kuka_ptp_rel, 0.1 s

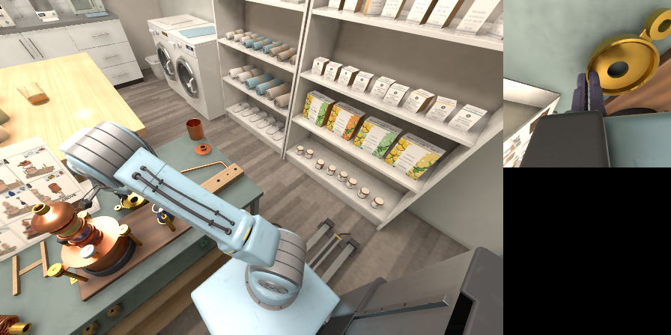R joints -32 51 -13 79 -4 59 50, 618 254 33, 1 0 -100, -76 -65 -1, 4. Torso joints 418. Base. Camera 0 134 643, 51 -43 -75, -65 -76 0

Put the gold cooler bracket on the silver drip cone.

PTP_REL {A1 0.35, A2 -2.04, A3 0.43, A4 0.20, A5 -1.07, A6 2.12, A7 -2.06}
GRIP(0.0)
